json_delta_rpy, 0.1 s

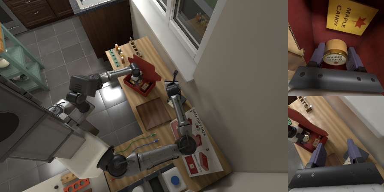R 681 -173 307, 64 42 -64, 54 -84 0, 54. L 664 111 66, 0 -17 -99, 100 1 -1, 54. Base. Camera 114 -374 1333, 33 26 -91, 57 -82 -3

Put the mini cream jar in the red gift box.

{"left": {"position": {"x": 0.3, "y": 0.1, "z": -9.1}, "grip": 0.47}}
